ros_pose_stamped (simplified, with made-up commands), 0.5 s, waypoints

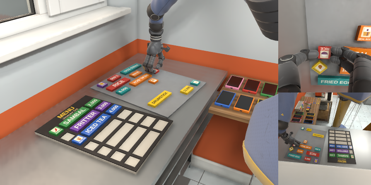R -6 -1133 20, 1 0 -100, 81 59 1, 32, tips 0 -28 159, 15 26 160, -15 26 160. Base. Camera 494 177 661, -26 -83 -49, -95 30 0
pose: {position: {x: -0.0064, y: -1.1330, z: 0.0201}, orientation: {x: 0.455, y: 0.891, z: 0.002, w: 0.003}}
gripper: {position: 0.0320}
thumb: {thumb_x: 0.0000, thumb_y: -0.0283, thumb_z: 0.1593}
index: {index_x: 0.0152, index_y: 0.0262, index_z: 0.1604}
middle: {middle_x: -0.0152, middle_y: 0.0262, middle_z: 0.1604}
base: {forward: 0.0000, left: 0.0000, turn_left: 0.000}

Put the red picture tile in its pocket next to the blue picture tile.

pose: {position: {x: -0.0054, y: -1.1330, z: 0.0277}, orientation: {x: 0.455, y: 0.891, z: 0.002, w: 0.003}}
gripper: {position: 0.0170}
thumb: {thumb_x: 0.0000, thumb_y: -0.0231, thumb_z: 0.1565}
index: {index_x: 0.0152, index_y: 0.0212, index_z: 0.1588}
middle: {middle_x: -0.0152, middle_y: 0.0212, middle_z: 0.1587}
